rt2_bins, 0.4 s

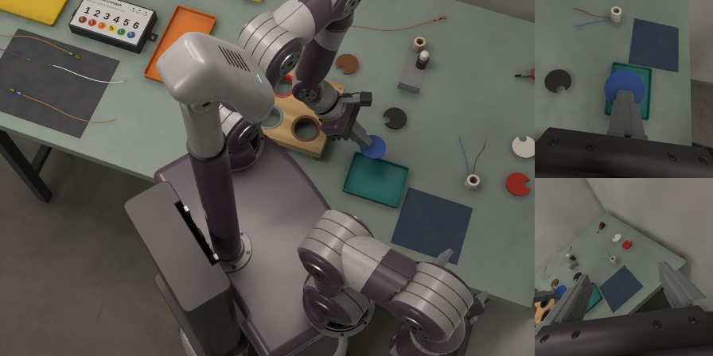R 300 -266 285, 83 28 -47, 16 -95 -28, 94. L 358 121 140, 38 -51 -77, -80 -61 1, 0. Base. Camera -202 -399 1675, 20 34 -92, 85 -53 -1

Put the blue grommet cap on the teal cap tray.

0 128 128 128 128 128 128 0 129 105 81 129 127 130 254 128 128 128
